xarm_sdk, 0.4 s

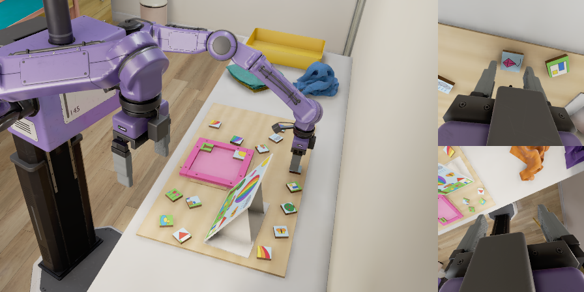R 531 -246 1254, 0 0 -100, 0 -100 0, 94. L 626 421 845, -1 0 -100, 28 -96 0, 51. Base. Camera 936 -708 1781, -38 69 -62, 85 52 7
right.set_servo_cartesian([531.0, -246.4, 1253.9, -180.0, -0.1, -0.1])
right.set_gripper_position(850)
left.set_servo_cartesian([626.2, 420.6, 845.2, -179.9, 0.8, 16.1])
left.set_gripper_position(462)
base.move(0.0, 0.0, 0.0)

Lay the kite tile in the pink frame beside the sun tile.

right.set_servo_cartesian([530.0, -246.3, 1254.3, -180.0, -0.1, 0.0])
left.set_servo_cartesian([631.6, 421.5, 838.2, -179.8, 0.2, 16.0])
